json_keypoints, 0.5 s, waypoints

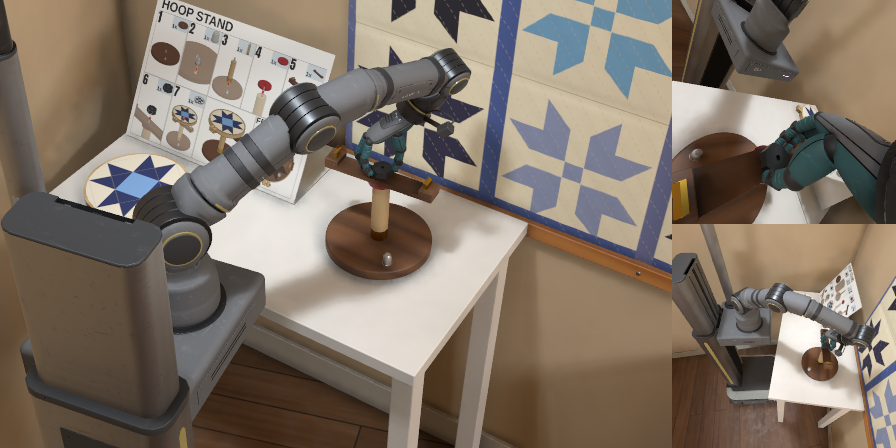R 440 -205 186, 0 0 -100, -45 89 0, 31, tips 12 16 105, 20 60 105, 6 60 105. Base. Camera -1040 -696 1425, 70 27 -66, 37 -93 1
{"arm": {"points": [439.7, -205.2, 305.8, 451.5, -228.2, 185.9, 428.3, -182.6, 185.7], "thumb": [12.5, 15.9, 104.8], "index": [20.3, 59.8, 105.4], "middle": [5.6, 59.5, 105.5]}, "base": [0.0, 0.0, 0.000]}

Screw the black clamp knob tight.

{"arm": {"points": [441.6, -205.6, 306.1, 432.4, -221.2, 186.2, 450.2, -191.5, 185.9], "thumb": [14.0, 34.7, 100.6], "index": [19.2, 49.8, 103.4], "middle": [4.7, 49.5, 102.4]}}
